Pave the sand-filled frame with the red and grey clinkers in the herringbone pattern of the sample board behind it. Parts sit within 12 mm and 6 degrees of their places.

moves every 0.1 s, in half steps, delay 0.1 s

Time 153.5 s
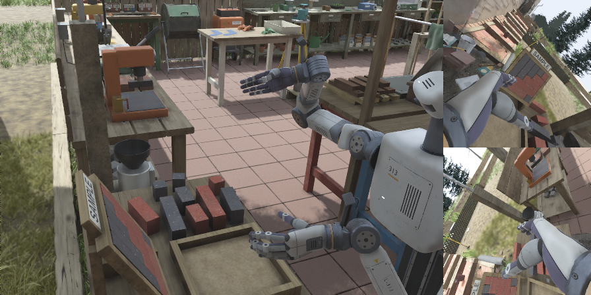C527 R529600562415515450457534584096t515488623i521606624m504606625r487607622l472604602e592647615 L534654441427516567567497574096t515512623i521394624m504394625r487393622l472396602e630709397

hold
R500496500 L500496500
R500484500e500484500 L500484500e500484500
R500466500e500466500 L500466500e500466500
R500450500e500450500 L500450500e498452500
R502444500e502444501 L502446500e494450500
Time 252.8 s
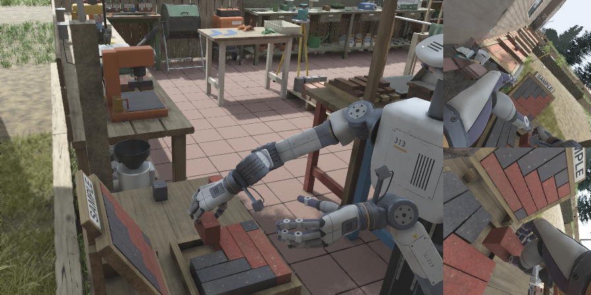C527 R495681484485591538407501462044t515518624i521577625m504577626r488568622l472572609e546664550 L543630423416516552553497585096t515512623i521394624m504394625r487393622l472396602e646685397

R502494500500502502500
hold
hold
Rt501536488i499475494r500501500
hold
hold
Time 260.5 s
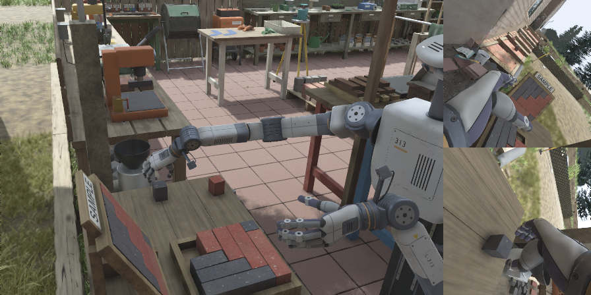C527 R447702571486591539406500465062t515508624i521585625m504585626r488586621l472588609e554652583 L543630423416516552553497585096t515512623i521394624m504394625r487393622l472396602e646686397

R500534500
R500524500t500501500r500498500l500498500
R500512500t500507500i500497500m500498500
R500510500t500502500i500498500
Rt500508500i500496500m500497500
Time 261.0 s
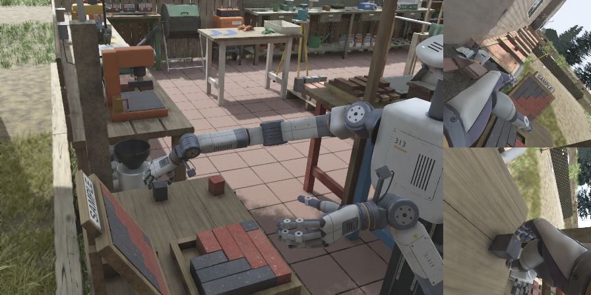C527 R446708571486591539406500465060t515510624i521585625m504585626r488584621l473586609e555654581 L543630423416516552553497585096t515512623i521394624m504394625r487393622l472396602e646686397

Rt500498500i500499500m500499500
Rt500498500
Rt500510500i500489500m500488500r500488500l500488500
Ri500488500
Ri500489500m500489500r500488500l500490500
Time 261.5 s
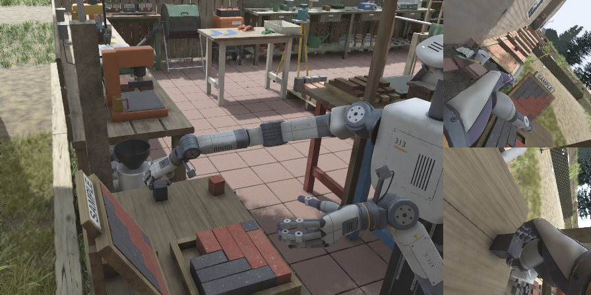C527 R446709571486591539406500465047t515516625i521577626m504577626r488578622l473579610e554655581 L543630423416516552553497585096t515512623i521394624m504394625r487393622l472396602e646686397

Rt501515497i499494498m501498498r500499500l500499500
Rt503532491i499486497m501494497
Rt504545483i499479494m501490495
R500490500t504542484m500488496
R500472498t504542483i499472492m500482495r500495500l500497500
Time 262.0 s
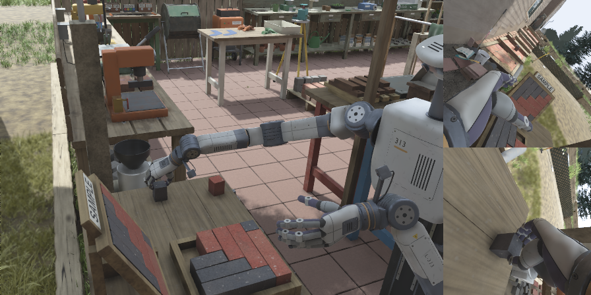C527 R447709571486591539406500465044t515519624i521578626m504578626r488574622l473575610e555655581 L543630423416516552553497585096t515512623i521394624m504394625r487393622l472396602e646686397

R503448495500492502500t504541484i499471492r500493499
R507428488500478502500
R516416473500468500500e509458537
R523416453500462500500e509458535
R530428432500460500500t501542484i500472493m501484496r501494499e509466529
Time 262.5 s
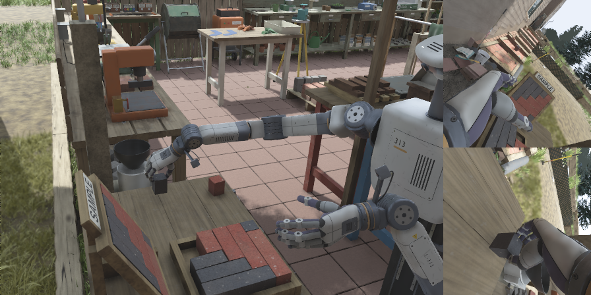C527 R448694567480591537413500451043t518519624i520578625m503577625r487572622l473572610e556647588 L543630423416516552553497585096t515512623i521394624m504394625r487393622l472396602e646685397

R535446419498458500500
R538458412498458499500t500541484i500473493
R541470411500458498500
R541476409500458500500t501540485i499474493
R540482407500460500500
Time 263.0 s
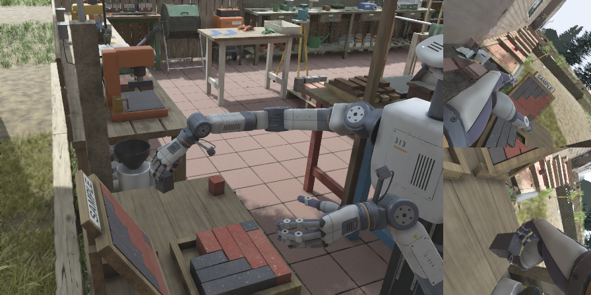C527 R457683546468591527436500423044t515519624i522578625m504578626r488566621l473572610e558644591 L543630423416516552553497585096t515512623i521394624m504394625r487393622l472396602e646686397

R540488405498460500500t502539486i499474494
R540492405500460500500
R542494405500458500500t503538486i499475494m500484495r499501500
R542496405500458498500t503538487
R540496407498460499500t503537487
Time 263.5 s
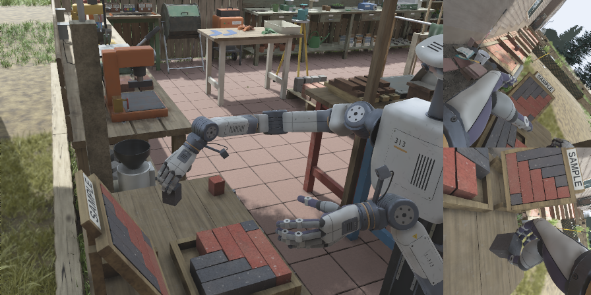C527 R465681524461591516464500407044t514519624i522578626m504578626r488567621l473572610e556646588 L543630423416516552552497585096t515512623i521394624m504394625r487393622l472396602e646686397

R540496405498458500500r500499500
R540498405500458500500
R540500407500460500500
R540498407500460500500r500501500
R540498407500460500500
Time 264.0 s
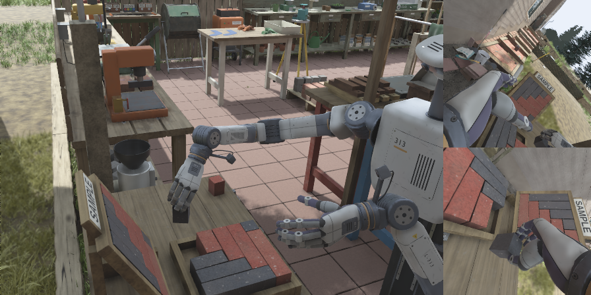C527 R475681500458591500499500400044t514519624i522578626m504578626r487566621l473572610e551652578 L543630423416516552552497585096t515512623i521394624m504394625r487393622l472396602e646686397

R538496412500460500500
R535496419500464498500
R527496435500472500500r500498500
R519498454500480500500
R512498474500488500500
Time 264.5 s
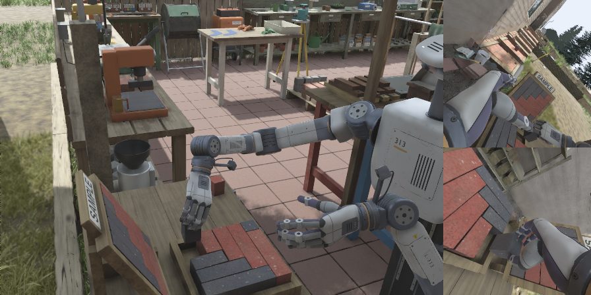C527 R485681477460591487533500405044t515519624i522578626m504578626r487566621l473572610e545656562 L543630423416516552552497585096t515512623i521394624m504394625r487393622l472396602e646686397

R507498486498494499500t504537487r500503501
R504498493498496500500
hold
hold
Rt503538487r500499499
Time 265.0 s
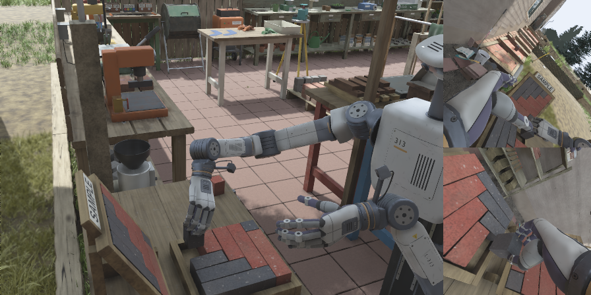C527 R486681474461591484537500407044t516519624i522578626m504578626r487569622l473572610e545656561 L543630423416516552553497585096t515512623i521394624m504394625r487393622l472396602e646686397

hold
R500500502
R498514509493500498500r500498500
R496532516488500495500
R499550519484500494500
R502558516484500494500r500502501
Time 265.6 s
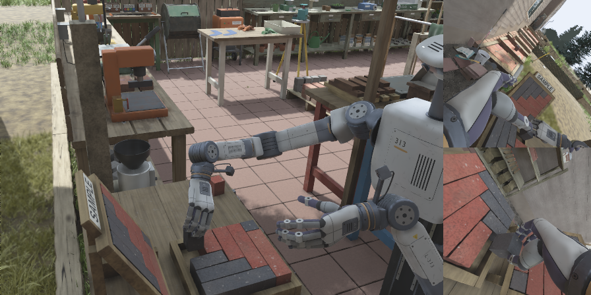C527 R485687476464591478537492407044t516519624i522578626m504578626r487566621l473572610e548660563 L543630423416516552553497585096t515512623i521394624m504394625r487393622l472396602e646685397

R503554512486500495500e518522512
R501546506488500495500r500503501
R500540502491500496500
R502536500491500496500
R502528500
